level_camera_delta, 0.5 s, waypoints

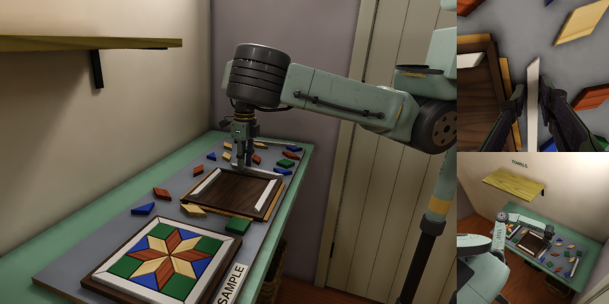R 53 374 846, 0 100 -1, 47 0 88, 22. Base. Camera 1164, 1 37 93, 100 -2 0

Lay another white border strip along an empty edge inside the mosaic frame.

R500500500501500500487
